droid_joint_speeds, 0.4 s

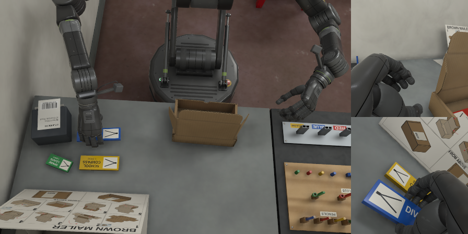R joints 82 54 -81 76 71 -49 19, 639 -358 806, 0 0 -100, 99 13 0, 40, tips 16 18 124, 21 72 125, 4 73 125, -12 72 122, -27 69 109. L joints 27 47 -6 102 90 -47 12, 552 247 919, 20 -77 -60, -93 4 -36, 35, tips 15 -22 125, 21 -72 125, 4 -72 125, -12 -72 122, -27 -75 109. Torso joints 210. Base. Camera 1062 -107 1920, -41 1 -91, -4 100 3

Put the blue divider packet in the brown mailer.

[0.05, 0.00, 0.02, 0.01, 0.02, -0.07, -0.01, 0.74, 0.000, 0.000, 0.000, 0.000, 0.000, 0.000, 0.000, 0.000, 0.000, 0.000, 0.000, 0.000, 0.000, 0.000, 0.000, 0.00, 0.00, 0.00, -0.01, 0.00, 0.00, -0.01, 0.63, 0.000, 0.000, 0.000, 0.000, 0.000, 0.000, 0.000, 0.000, 0.000, 0.000, 0.000, 0.000, 0.000, 0.000, 0.000, 0.002, 0.000, 0.000, 0.000]
